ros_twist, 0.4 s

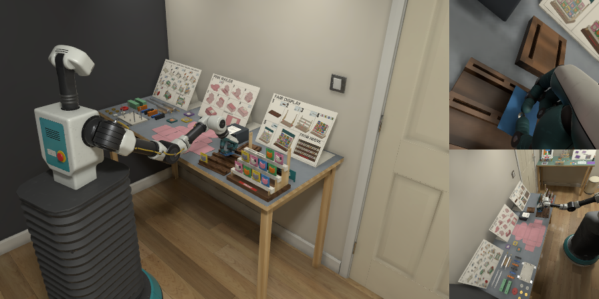R 679 -310 839, -13 2 -99, 95 -29 -13, 1, tips 18 34 106, 19 56 108, 6 45 64, -10 42 58, -22 41 52. Base. Camera -826 -1214 1798, 75 46 -47, 52 -85 0

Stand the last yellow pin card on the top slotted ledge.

twist: {linear: {x: -0.001, y: 0.000, z: 0.013}, angular: {x: 0.00, y: 0.00, z: 0.00}}
gripper: {position: 0.000}
thumb: {thumb_x: 0.000, thumb_y: 0.000, thumb_z: 0.000}
index: {index_x: 0.000, index_y: 0.000, index_z: 0.000}
middle: {middle_x: 0.000, middle_y: 0.000, middle_z: 0.000}
ring: {ring_x: 0.000, ring_y: 0.000, ring_z: 0.000}
little: {little_x: 0.000, little_y: 0.000, little_z: 0.000}
cmd_vel: {linear: {x: 0.000, y: 0.000}, angular: {z: 0.000}}
